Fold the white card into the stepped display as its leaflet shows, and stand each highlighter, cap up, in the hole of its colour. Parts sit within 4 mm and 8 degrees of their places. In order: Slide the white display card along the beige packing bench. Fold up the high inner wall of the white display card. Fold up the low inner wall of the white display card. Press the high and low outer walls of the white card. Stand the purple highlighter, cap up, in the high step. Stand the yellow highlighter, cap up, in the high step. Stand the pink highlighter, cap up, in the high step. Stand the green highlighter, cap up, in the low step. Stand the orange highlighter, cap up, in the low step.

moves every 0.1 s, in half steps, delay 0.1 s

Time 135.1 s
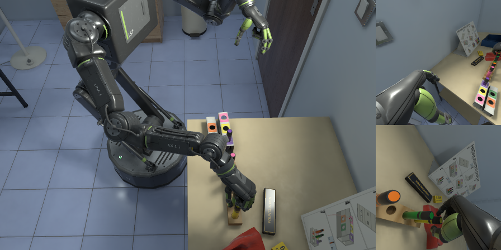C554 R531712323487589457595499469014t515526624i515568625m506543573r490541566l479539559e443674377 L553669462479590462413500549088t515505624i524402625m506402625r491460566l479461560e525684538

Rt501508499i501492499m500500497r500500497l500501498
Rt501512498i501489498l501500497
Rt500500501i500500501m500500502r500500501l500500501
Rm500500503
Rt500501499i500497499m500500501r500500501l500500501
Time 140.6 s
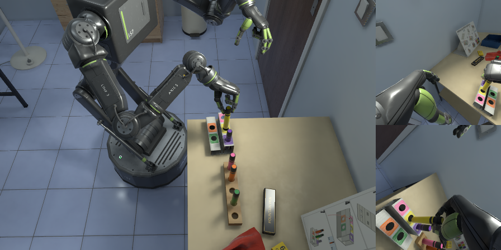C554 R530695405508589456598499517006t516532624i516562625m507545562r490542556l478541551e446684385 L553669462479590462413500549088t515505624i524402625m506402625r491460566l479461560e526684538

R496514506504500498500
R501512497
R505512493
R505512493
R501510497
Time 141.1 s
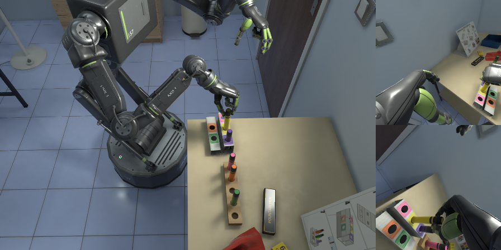C554 R531700405509590457598498517006t516532624i516562625m507545562r490542556l478541551e444686385 L553669462479590462413500549088t515505624i524402625m506402625r491460566l479461560e526684538

R496508502
R496502502499500498500
R498498501
hold
hold
R499514503
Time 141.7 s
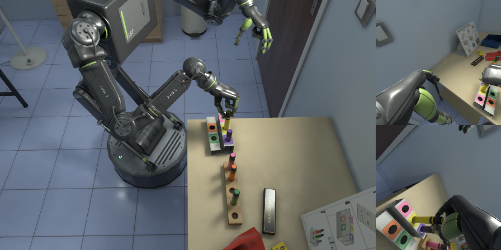C554 R531701405510590457598498517006t516532624i516562625m507545562r490542556l478541551e443687386 L553669462479590462413500549088t515505624i524402625m506402625r491460566l479461560e526684538

R499534503
R498546501
R498546501
R498536501502500499500
R498522501t501507498i501492497
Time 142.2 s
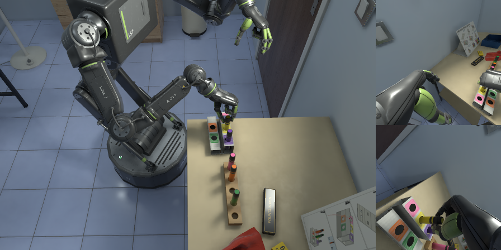C554 R531710406510590457598498517006t516532624i516562625m507545562r490542556l478541551e440690387 L553669462479590462413500549088t515505624i524402625m506402625r491460566l479461560e526684538

R498508501t500503499i500497499
R498500501t500499500i500501500
Rt500497500i500503500
hold
hold
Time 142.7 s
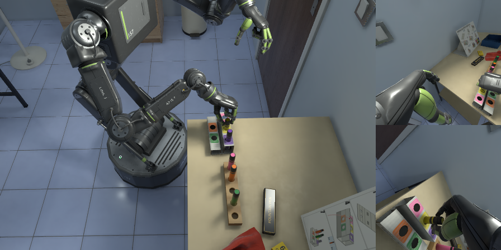C554 R531714406510590457598497517009t516530624i516564625m507545562r490542556l478541551e439691387 L553669462479590462413500549088t515505624i524402625m506402625r491460566l479461560e526684538

Rt500499500i500501500m500499503r500499502l500499501
Rt500498501i500502501m500498507r500499504l501497503
Rt499498501m500499509r500497505l501498505
Ri499501500m500498505r500499506
Rm500499503l500500502
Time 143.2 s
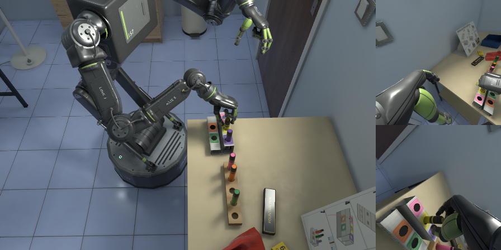C554 R531714406510590457598497517013t516527624i516567626m507543569r490541560l479539554e439691387 L553669462479590462413500549088t515505624i524402625m506402625r491460566l479461560e526684538

R498496501t500497500i500503500m500500502r500501503l500500502
R498490501i500503500r500500502
R498478501t500496500i500504500m500501502r500500502l500500502
R499464498t500498500
R498452492m499501502r500500501l500500502
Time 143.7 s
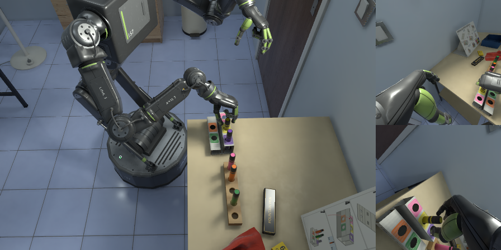C554 R531712406510590457598497517017t515524625i515570625m507543572r490540565l478539558e439690387 L553669462479590462413500549088t515505624i524402625m506402625r491460566l479461560e526684538

R499444476500504500500e516470483
R498444456499510503500
R499458431501514502500
R498474409501518502500
R497488398502520504500
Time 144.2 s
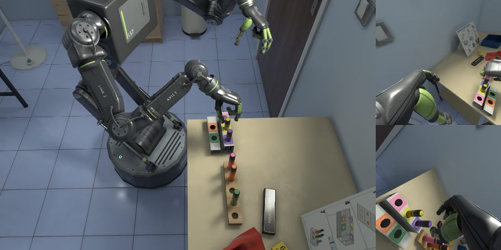C554 R531699396507590457599498511020t515523624i515571625m506544574r490540566l478539560e442684383 L553669462479590462413500549088t515505624i524402625m506402625r491460566l479461560e526684538

R499496397504520503500
R499508411503518501500
R499514428500514500500
R499516453498510501500
R499512476500506500500
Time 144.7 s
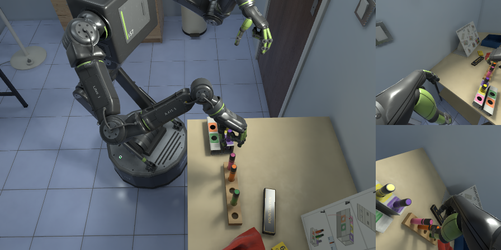C554 R531699371497591459600500494020t515523624i515571625m506544574r490540566l478539560e438680378 L553669462479590462413500548088t515505624i524402625m506402625r491460566l479461560e526684538

R498506492
hold
hold
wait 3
R499498503
hold
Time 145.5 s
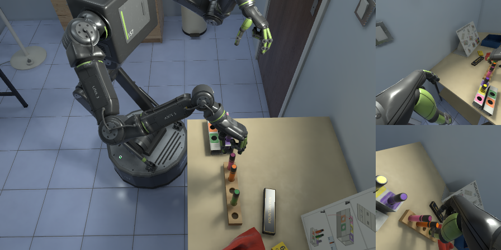C554 R530701367496591459600500492020t515523624i515571625m506544574r490540566l478539560e438680378 L553669462479590462413500548088t515505624i524402625m506402625r491460566l479461560e526684538

R499498503
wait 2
R498510501
R501524502t500501500
R501538502t500506499i500496499m500500499l501500499
R503540501t500502500i500497500m501500500l501500500
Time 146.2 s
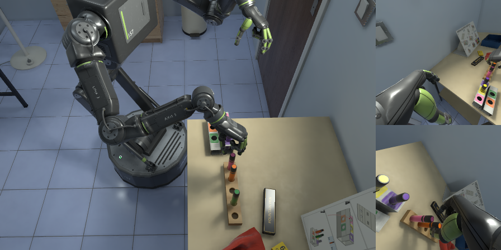C554 R531704368496591459600500492020t515523624i515571625m506544574r490540566l478539560e437681378 L553669462479590462413500549088t515505624i524402625m506402625r491460566l479461560e526684538

R501532502t500504500
R498522501t500499500m500500501
R498510501t500504499i500497499m499500500
Rt500498500i500499500
hold
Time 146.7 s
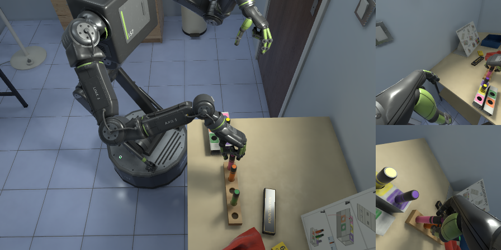C554 R531712367496591459600500491014t515527624i515568625m506544574r490540566l479539560e436684380 L553669462479590462413500549088t515505624i524402625m506402625r491460566l479461560e526684538

Rt500503501i500498501
Rt500504500i500496500
Rt500505500i500495500
Rt500505500i500495500
Ri500495500
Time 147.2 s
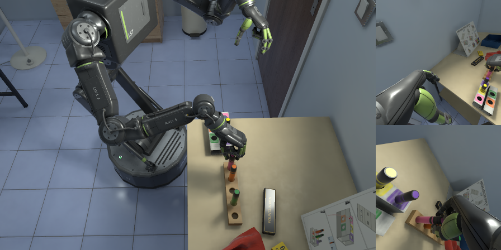C554 R531712367496591459600500492009t515530624i516564625m506544574r490540566l479539560e436684380 L553669462479590462413500549088t515505624i524402625m506402625r491460566l479461560e526684538

Rt500501500i500498500
Rt501505498i501494498m500500499r500500499l500500499
Rt501510496i501490496m501500497r500500497l500500497
Rt501513496i501488496
Rm500500497r500500497l501500497
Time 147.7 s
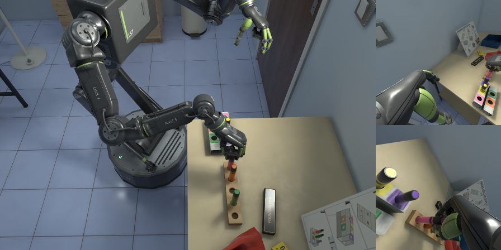C554 R531712367496591459600500492006t515532624i516562625m506544572r490540564l479539558e436684380 L553669462479590462413500549088t515505624i524402625m506402625r491460566l479461560e526684538

Rm500500497r500500497l501501497
Ri502488496m500500497
Rm500500497r500500497l500500498
R498496501m500500497r500500497l500500498
R498490501
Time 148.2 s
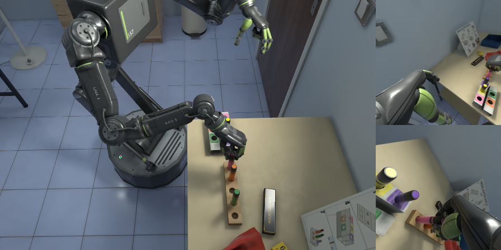C554 R531712367496591459600500492006t515532624i515562625m507544568r491540560l479540554e436684380 L553669462479590462413500549088t515505624i524402625m506402625r491460566l479461560e526684538

R498480501m500500497r500501498l500501498
R496460506
R497438513500498500500
R496418527500494500500t502513496m500501498r499501499l500501499
R495406543500492500500
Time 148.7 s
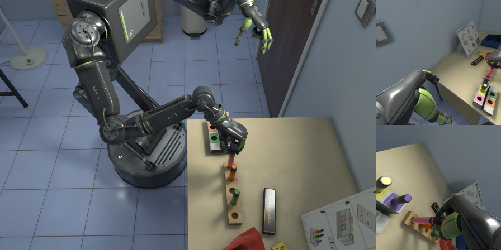C554 R531702369497591459600500493006t515532624i515562625m507544564r491541557l479541552e438682379 L553669462479590462413500549088t515505624i524402625m506402625r491460566l479461560e526684538

R496404558500488500500e533464494
R494410568498486501500r500501499
R494432581498484501500
R494454595501482502500
R494478606501478502500
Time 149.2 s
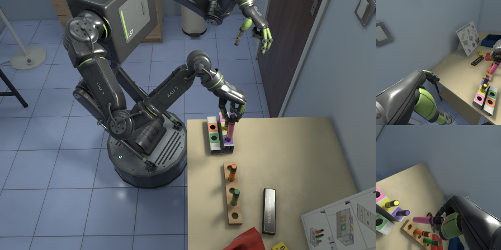C554 R530680388502591458600500506006t515532624i515562625m507545563r490542556l478541551e446674378 L553669462479590462413500549088t515505624i524402625m506402625r491460566l479461560e525684538

R493494614500476500500
R492518603500480500500
R493538587500482500500
R495558561502488499500
R496568536502492499500
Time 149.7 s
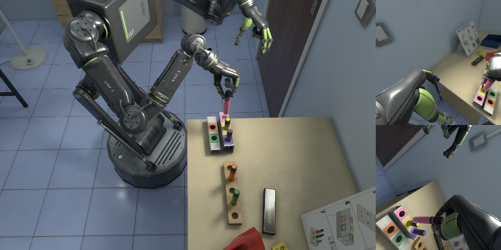C554 R530685415510591459597500525006t515532624i515562625m507545563r490542556l478541551e453677386 L553669462479590462413500549088t515505624i524402625m506402625r491460566l479461560e525684538

R497556517
R496534506500498500500
R496514502
hold
hold
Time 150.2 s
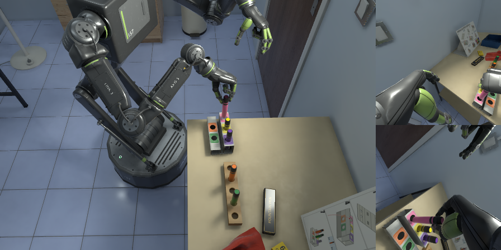C554 R529696418511591460596500527006t515532624i515562625m507545563r490542556l478541551e449684388 L553669462479590462413500549088t515505624i524402625m506402625r491460566l479461560e525684538

hold
hold
R499498498
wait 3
R500506504501500502500
R502512508502500504500
R503514505504500503500
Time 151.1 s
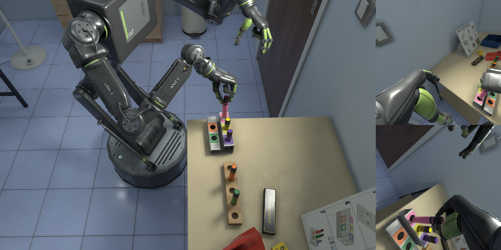C554 R530696418511591460596501527006t515532624i515562625m507545563r490542556l478541551e449684388 L553669462479590462413500549088t515505624i524402625m506402625r491460566l479461560e525684538

R504512498
R505512493500500500500
R505512493
R501510497
R496508502
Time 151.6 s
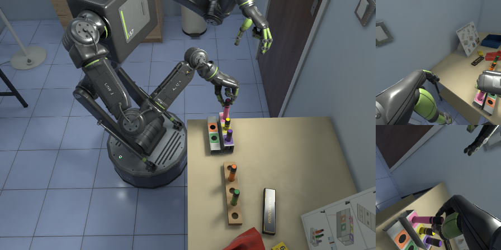C554 R531700418509592461596502527006t515532624i515562625m507545563r490542556l478541551e449685389 L553669462479590462413500549088t515505624i524402625m506402625r491460566l479461560e525684538

hold
hold
hold
R498514501
R498534501
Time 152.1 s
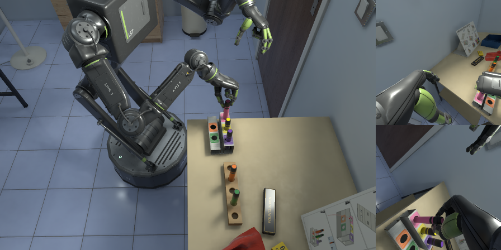C554 R531702418510592461596502527006t515532624i515562625m507545563r490542556l478541551e448686389 L553669462479590462413500549088t515505624i524402625m506402625r491460566l479461560e525684538

R498546501
R498548501
R498536501
R499522498t500510498i501492498r500501500
R498510501t500503499i500497499r500501500
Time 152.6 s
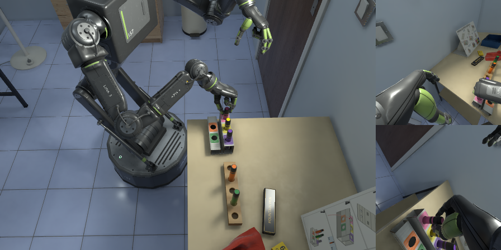C554 R531713418509592461596502527006t515532624i515562625m507545563r490542556l478541551e444690390 L553669462479590462413500548088t515505624i524402625m506402625r491460566l479461560e525684538

Rt500499500i500501500r500499500
Rt501497500i500503500r500499500
Rt501497500i500504500
hold
Rt500498500m500499503r500499502l500499501
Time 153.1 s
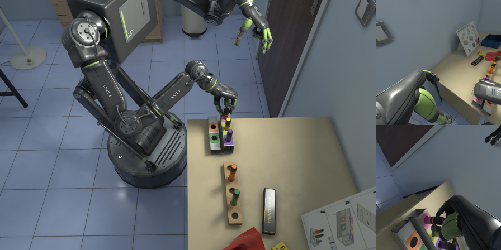C554 R531715418509592461596502527012t515529624i515565625m507545563r490542556l478541551e444691391 L553669462479590462413500548088t515505624i524402625m506402625r491460566l479461560e525684538

Rt500498500m500499507r500497503l501497503
Rm500498507r500499506l500498505
Ri500501500m500500505
Rm499501503r500500503l500500502
Rm500500502r500500502l501500502
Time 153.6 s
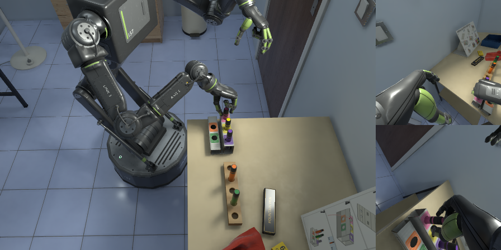C554 R531714418509592461596502527014t515527624i515567625m507543570r490540562l478539556e444691391 L553669462479590462413500549088t515505624i524402625m506402625r491460566l479461560e525684538

Rm500500502r500500502
R497496499t500497500i499502500m500500502r500500502
R497486499m500500502r500500502l500500502
R499474498t500497500i500503500r500500502
R498460496m500500501
R497448486500502500500i500501500l500500501
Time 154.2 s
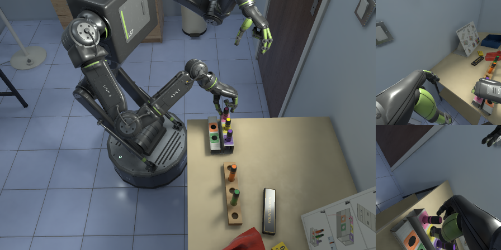C554 R531712418509592461596502527018t515524624i515570625m507543574r490540565l479539559e444690390 L553669462479590462413500549088t515505624i524402625m506402625r491460566l479461560e525684538

R498444461497508499500
R499450436497512499500
R499464411499516498500
R499478393500520500500e479472463
R499488384497522499500
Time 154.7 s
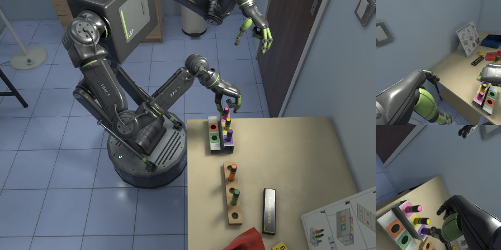C554 R531699405507591459598501519019t515523624i515571625m507543574r490540566l479539559e445684385 L553669462479590462413500549088t515505624i524402625m506402625r491460566l479461560e525684538

R500494381497524499500
R501496378497524499500
R501494378497522499500
R501494378497522499500
R500496381496522497500
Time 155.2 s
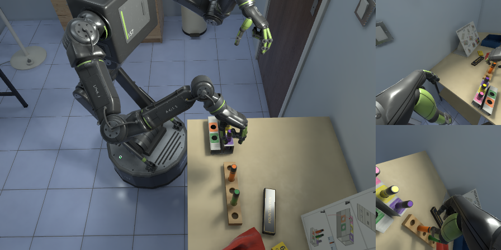C554 R531698371498590457600501498019t515523624i515571625m507543574r490540566l479539559e439678377 L553669462479590462413500548088t515505624i524402625m506402625r491460566l479461560e526684538

R500500390496520497500
R499504402497520499500
R501510419497516499500
R501516436497512499500
R500512455499508498500
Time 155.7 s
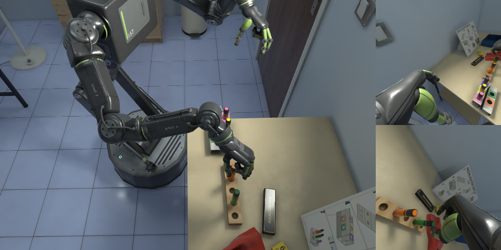C554 R531699342490590457598500479019t515523624i515571625m507543574r490540566l479539559e440673375 L553669462479590462413500548088t515505624i524402625m506402625r491460566l479461560e526684538

R499506471499506498500
R498502487
R499500498
hold
hold
